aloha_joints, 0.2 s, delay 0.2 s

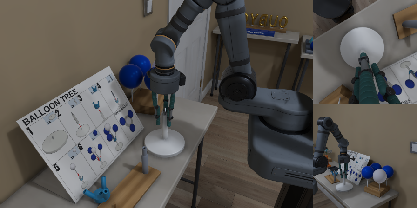R joints -1 2 8 138 -10 40 165, 453 3 894, 0 0 -100, -7 100 0, 31. Torso joints 706. Base. Camera 247 729 1440, 26 -81 -53, -95 -30 -1
[-0.022, 0.030, 0.143, 2.401, -0.173, 0.694, 2.876, 0.24, 0.706, 0.000, 0.000, 0.000]

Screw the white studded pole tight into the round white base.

[0.090, -0.158, 0.143, 2.396, -0.177, 0.701, 2.361, 0.24, 0.705, 0.000, 0.000, 0.000]
